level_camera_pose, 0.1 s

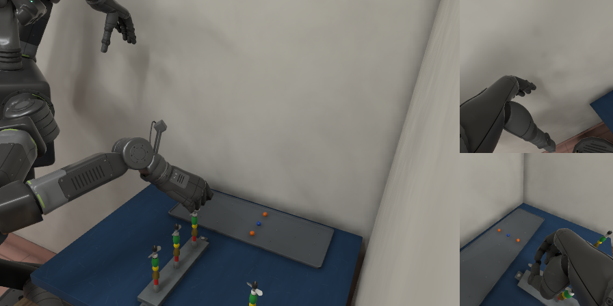R -55 534 774, 13 88 46, 97 -1 -26, 0, tips 18 35 106, 19 55 108, 7 44 67, -10 41 59, -22 40 54. L -303 224 1084, -5 99 9, -44 6 -90, 96, tips 15 12 123, 21 -106 124, 4 -106 125, -13 -107 122, -28 -104 102. Base. Camera 693, 3 45 89, 100 -6 0
R486633444513588546597499474000t500500500i500500500m500500500r500500500l500500500 L424556521495599509456506410096t500500500i500500500m500500500r500500500l500500500 B500500500

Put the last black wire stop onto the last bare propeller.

R486635443512588546597500474000t500502499i501497498m500500501 L425556521495599509456506410096
